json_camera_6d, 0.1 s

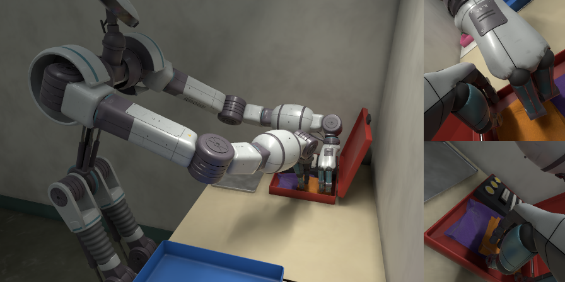R 380 174 1532, 12 93 34, 32 -36 88, 23, tips 21 36 153, 30 80 154, 6 79 154. L 465 183 1506, 7 93 36, 29 -36 89, 23, tips 22 -36 153, 30 -80 154, 6 -80 154. Base. Camera 802, 0 -92 -38
{"right": {"position": [0.380, 0.174, 1.532], "rotation": [-0.941, -0.007, 0.340, 0.319, -0.361, 0.876], "gripper": 0.023, "thumb": [0.021, 0.036, 0.153], "index": [0.030, 0.080, 0.154], "middle": [0.006, 0.079, 0.154]}, "left": {"position": [0.465, 0.183, 1.506], "rotation": [-0.955, -0.043, 0.294, 0.289, -0.365, 0.885], "gripper": 0.023, "thumb": [0.022, -0.036, 0.153], "index": [0.030, -0.080, 0.154], "middle": [0.006, -0.080, 0.154]}, "base": [0.000, 0.000, 0.000]}

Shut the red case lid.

{"right": {"position": [0.378, 0.169, 1.525], "rotation": [-0.941, -0.009, 0.339, 0.319, -0.360, 0.877], "gripper": 0.015, "thumb": [0.022, 0.041, 0.152], "index": [0.030, 0.078, 0.154], "middle": [0.006, 0.078, 0.154]}, "left": {"position": [0.463, 0.179, 1.499], "rotation": [-0.955, -0.043, 0.294, 0.289, -0.364, 0.886], "gripper": 0.016, "thumb": [0.022, -0.041, 0.152], "index": [0.030, -0.078, 0.154], "middle": [0.006, -0.080, 0.154]}, "base": [0.000, 0.000, 0.000]}
